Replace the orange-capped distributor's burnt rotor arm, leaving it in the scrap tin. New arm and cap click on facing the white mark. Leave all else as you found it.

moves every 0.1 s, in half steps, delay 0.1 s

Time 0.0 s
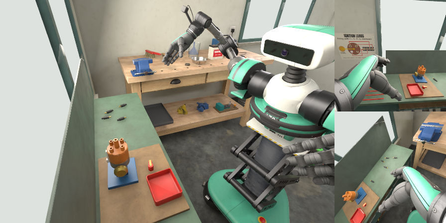C533 R509556455468563430435540565096t515488623i521606624m504606625r487607622l472604602e594556525 L564557307438568540575536555096t515512623i521394624m504394625r487393622l472396602e638615299

hold
B501499494
B502495480
B503490462
B504485447
L497498507 B505483438
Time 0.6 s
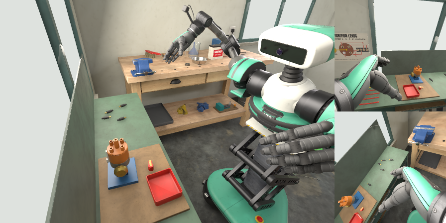C533 R510555462464563432439539569096t515488623i521606624m504606625r487607622l472604602e598556529 L557557311440567544578536551096t515512623i521394624m504394625r487393622l472396602e630615301

B506483437
B505485444
B504489457
B502494476
hold
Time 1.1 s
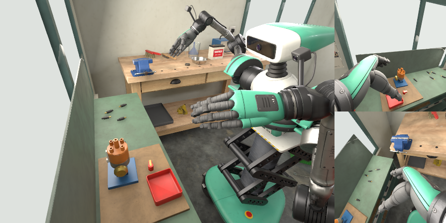C533 R515556496451563440454540579096t515488623i521606624m504606625r487607622l472604602e615556541 L530557339451568555587536534096t515512623i521394624m504394625r487393622l472396602e601615311

hold
hold
hold
hold
hold
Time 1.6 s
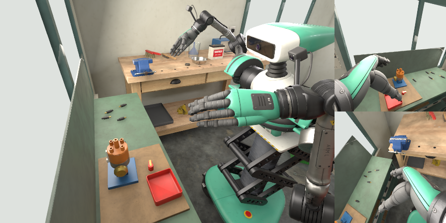C533 R515556496450563440455540580096t515488623i521606624m504606625r487607622l472604602e616556542 L530557339451568555587536533096t515512623i521394624m504394625r487393622l472396602e599615312

hold
hold
Lm500503500
Li498500500m500520498r500513502l500503502
Li496500500m500547483r501546492l502524507
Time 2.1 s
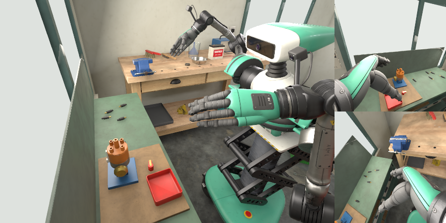C533 R515556496450563440455540580096t515488623i521606624m504606625r487607622l472604602e616556542 L530557339451568555587536534096t515512623i521394624m504396625r487394622l472396602e599615312

Li495500500m502555459r502561468l506556494
Lm503538455r502548450l507560465
Li498500500m502514468r502520459l504536454
Ll501508468
Ll500499486
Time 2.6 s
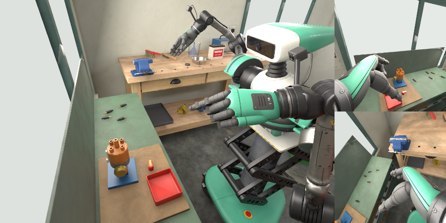C533 R515556496450563440455540580096t515488623i521606624m504606625r487607622l472604602e616556542 L530557339451568555587536534071t515512623i516395624m506456576r490460573l478462568e599615312

Lr500500494l501499494
Re486516508
Re464536518 Lr500500498
Re449548521 Lr500500499
Re446548518
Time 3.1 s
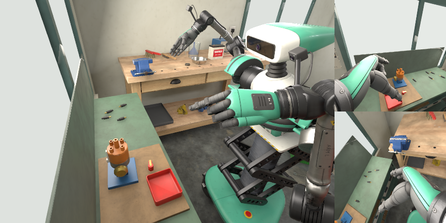C533 R515556496450563440455540580096t515488623i521606624m504606625r487607622l472604602e613560543 L530557339451568555587536534072t515512623i515394624m506456575r490460567l479461559e599615312

Re446546514
Re449544511
Re452536505
Re457532502
Re463528501
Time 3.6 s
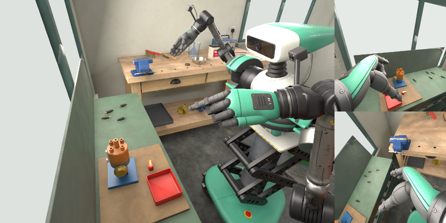C533 R515556496450563440455540580096t515488623i521606624m504606625r487607622l472604602e600571547 L530557339451568555587536534072t515512623i515394624m506456575r490460566l479461559e599615312

R499502494e465522500 L498502500500498500500t500497501i500502501
R489508471502496500500e462510497 L489510496502492498500t500492502i500508502
R478520443506494503500e454500493 L479520492505484497500t500489501i500512501
R465528418507490505500 L468530488505478495500t500488500i500511500
R461532405507488505500 L464534487505476495500t500490500i500507499
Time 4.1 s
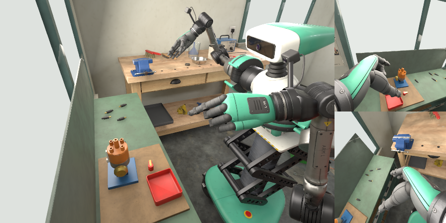C533 R512558489451564441452537579096t515488623i521606624m504606625r487607622l472604602e590575546 L527560338448567553585534541056t515502625i515406626m506456575r490460566l479461559e600616313

R460534401507488505500 L462536487507474495500t500489500i500508500
R460534401507490505500 L460536486507472495500t500487500i500512500
R460532401507488507500 L458538486507470495500t500489500i500511500
R460534399507488507500e411506453 L458540486507470495500t500491499i500509499m500500499r500499499
R460534399507488505500 L460538486507472495500t500501500i500501500m500501500
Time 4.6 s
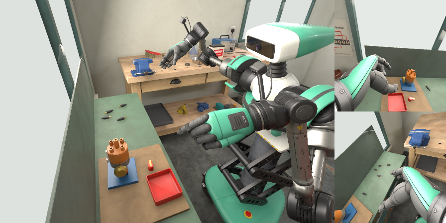C533 R502567464454565440442529576096t515488623i521606624m504606625r487607622l472604602e568576539 L516570334440567543574527562032t515485625i515421626m506456574r490460566l479461559e601620314

R460532401507488505500 L460536486507472493500t500501500i500502500
R460534401505488505500 L458538486507470493500t501486498i501516497m500500498r500500499l500500499
R460534401505490507500 L458538488507470495500t500498500i499500500m500499500r500500501l500500501
R460534401507490507500e439504433 L458538488507472495500
R460532401507488507500e448500433 L458536486507472495500t499507501i499491501m500500501r500500501l500500501
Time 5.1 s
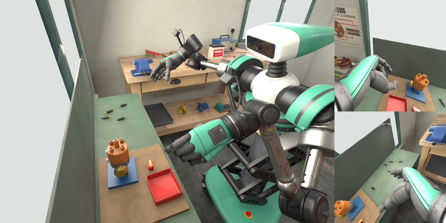C533 R492575438457567439433522571096t515488623i521606624m504606625r487607622l472604602e548579523 L506580330434568531557519580021t516479624i515429625m506456573r490460566l479461559e599621317

R460530401507488507500e452502432 L458536486507472493500
R460532403507488507500 L458536488507472493500
R460534403507488507500 L458540488507470493500
R460534403507488507500 L458536488505470495500
R460532403507490507500 L458538488505472495500
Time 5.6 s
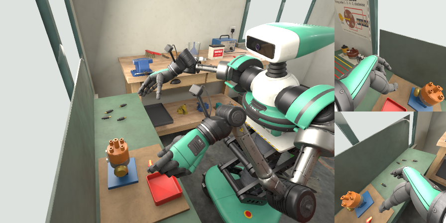C533 R482584413460569440425513565096t515488623i521606624m504606625r487607622l472604602e535580505 L495590326431570519536511593029t515484625i515423625m506456574r490460566l479461560e593622322

R460532401507490505500 L458536486507472495500
R460532401507488505500 L458538486507472495500
R460534403507488507500 L459536488507472495500
R459532407507488507500 L461534489507474495500
R460530411507490507500 L463530489507476495500
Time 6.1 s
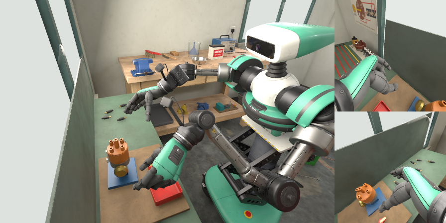C533 R472593388463571440418505557096t515488623i521606624m504606625r487607622l472604602e529583483 L484599322432573506513504599029t515484625i515423625m506456574r490460566l479461560e585621328

R466526422505492505500 L467528490505478495500
R473520438503494505500 L473524493503482496500
R484512464502496502500 L485512495502488498500
L496502499
hold
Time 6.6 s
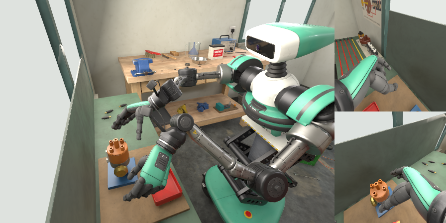C533 R465598371464573441415500552096t515488623i521606624m504606625r487607622l472604602e529584466 L477605319434575499498500600029t515484625i515423625m506456574r490460566l479461560e579618334

hold
L500500500
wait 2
R500498502
hold
R498498502
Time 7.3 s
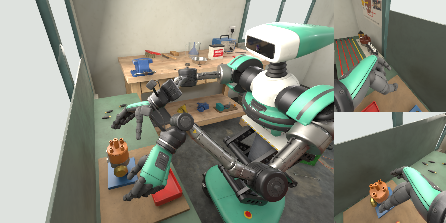C533 R465598372464572441415500552096t515488623i521606624m504606625r487607622l472604602e529584466 L478605319434575499498500600029t515484625i515423625m506456574r490460566l479461560e579618334

hold
hold
R502498500
R499504496t500505501i500495501m500495500r500495500l500497502e500494498
R490514486
R483526474t500504501i500495501m500495500r500495500l500497502
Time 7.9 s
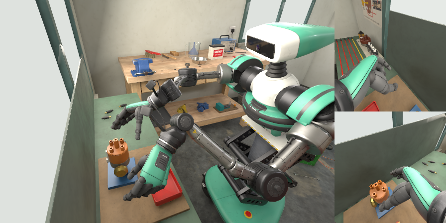C533 R464598372464572441415500552096t515491624i521602625m504604625r488604622l472603603e529584466 L478605319434575499498500600029t515484625i515423625m506456574r490460566l479461560e579618334

R480536466t500506500i500495500m500495500r500495500l500496502
R480538466t500506500i500495500m500495500r500495500
R481536470t500505500i500496500m500495500r500495500l500497501
R486528477t500505500i500495500m500495500r500495500
R491520482t500506500i500495500m500495500r500495500
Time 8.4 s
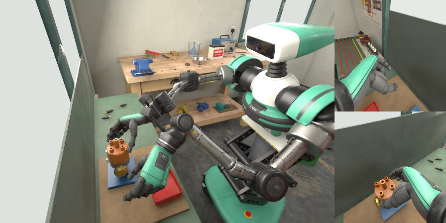C533 R460606364464572441415500552083t515498624i521595625m504597625r488597622l472598606e531586457 L478605319434575499498500600029t515484625i515423625m506456574r490460566l479461560e579618334

R494512489i500496500m500495500r500495500l500496502
R497506493t500505500i500496500m500495500r500495500l501491504
R498504500t500499500i500495500m500495500r500495500l501486503
Rt500499500m500495500r500495500l501491502
Ri500495500m500495500r500495500l500496500
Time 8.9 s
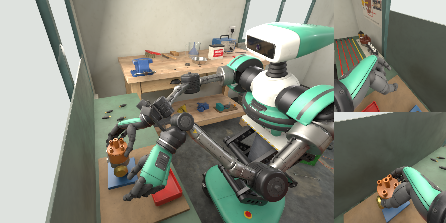C533 R458610361464572441415500552070t515502624i521587625m504588625r488588622l473585610e532587454 L478605319434575499498500600029t515484625i515423625m506456574r490460566l479461560e579618334

R500498500i500495500m500495500r500495500l500497500
Rt500510501i500497500m500499500r500496500l500499500
Rt501530498i500489499m500495499
Rt503546492i499480498m500490498
Rt504549489i499475497m500486498
Rt504549488i499473496m500484497r500493499l500499500
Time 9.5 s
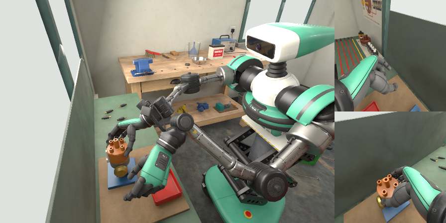C533 R458610361464572441415500552066t515505624i521586625m504586625r488582622l473583610e532587454 L478605319434575499498500600029t515484625i515423625m506456574r490460566l479461560e579618334

Rt504548488i500472495l500498500
R498494502m501483497
R500490502
R500482502
R500474502
R500460502
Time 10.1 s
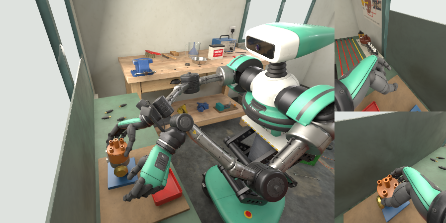C533 R458609361465573441415501552065t514505625i521585625m504586625r487581621l473581610e532587454 L477605319434575499498500600029t515484625i515423625m506456574r490460566l479461560e579618334

R502448502
R502452500e500474498
R500450500e500470498
R498458508
R499470518
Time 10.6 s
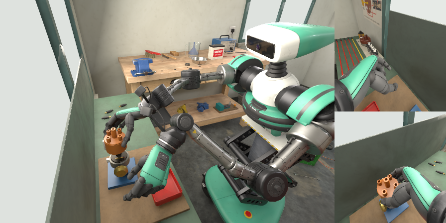C533 R458597362464572441415500552065t516506625i521585625m504586625r487581621l473581610e532581453 L477605319434575499498500600029t515484625i515423625m506456574r490460566l479461560e579618334

R494482540
R488492561 L499498506
R484498583 L490498529e491494506
R482500594e489508588 L481498555
R481498600e495506591 L474498581
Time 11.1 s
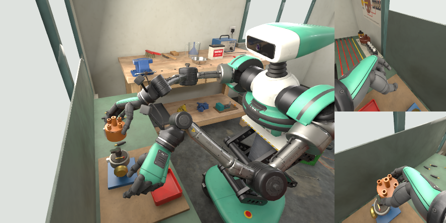C533 R455594376464572441415500552065t516506625i521585625m504586625r487581621l473581610e529582464 L476605323434575499498500600029t515484625i515423625m506456574r490460566l479461560e578617335

R481496600e502506588 L470496594
R483498599e505506582 L469498600
R484498595 L469498598
R486500583 L470500592
R487498567 L472498584
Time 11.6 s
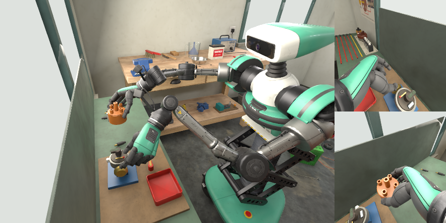C533 R451594400464572441415500552065t516506625i521585625m504586625r487581621l473581610e530583486 L468605346434575498498500600029t515484625i515423625m506456574r490460566l479461560e570613347

R493498537 L479498569e479472537
R497498514t502548488i499473496m500484497r501494500 L486498550e483470515
L493498527
L496500511
hold
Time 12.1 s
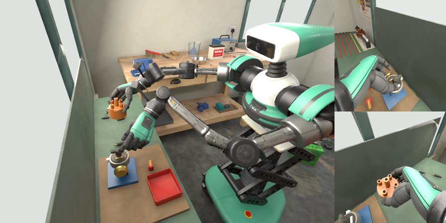C533 R449594407464572441415500552065t516506625i521585625m504586625r488581622l473581610e531584492 L464605359434575498497500600029t515484625i515423625m506456574r490460566l479461560e565607355

R502498500 L500498502
hold
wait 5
R502498498
hold
hold
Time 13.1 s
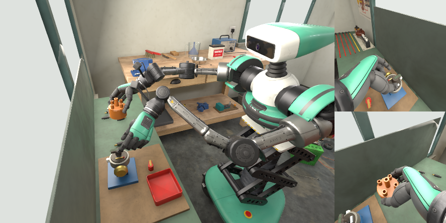C533 R449594407464572441415500552065t516506625i521585625m504586625r488581622l473581610e531584492 L463605360434575498498500600029t515484625i515423625m506456574r490460566l479461560e565607356

hold
Rt501548488m501484497 L496510499t500493500i500505500e499496494
L490522498e498492487
L486532497i500505500
L486530497t500495500i500504500
L490526500t500495500i500504500
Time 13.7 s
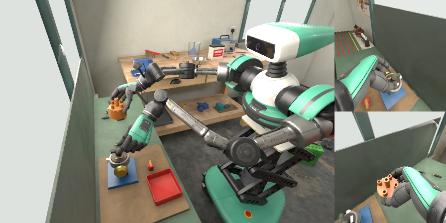C533 R450594407464572441415500552065t515506625i521585625m504586625r488581622l473581610e531584492 L462609359434575498497500600020t515477625i515427625m506457574r490460566l479461560e565606354

L494516499t500495500i500504500
L498508500t500495500i500504500
L498502500t500495500i500504500
L500502500t500500499i500505500
Li500505500
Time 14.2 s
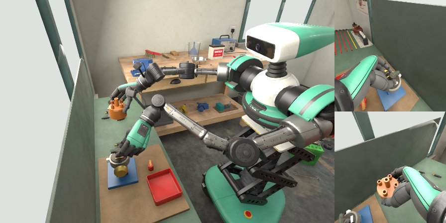C533 R450594407464572441415500552065t515506625i521585625m504586625r488581622l473581610e531584492 L460613359434575498498500600011t515471625i515433625m506457574r490460566l479461560e565607355

Lt500501500i500505500
Li501505500
Lt500495499i501505498r500500499
Lt501484495i502514495m500500498r500500497l500500498
Lt503475491i504522491m500500497
